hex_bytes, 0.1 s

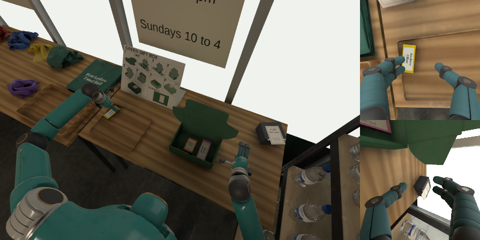R 284 732 320, 32 50 80, 20 -86 46, 53, tips 0 -36 145, 12 35 147, -12 34 146. L -373 795 616, 6 94 32, 82 14 -55, 62, tips 0 40 145, 12 -39 146, -12 -39 146. Base. Camera 904, 1 83 56, 100 -2 0

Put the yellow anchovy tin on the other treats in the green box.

8008008008008008009388008008008008008008008008007DC72284D8127E5833824800800800800800800800800800800800800
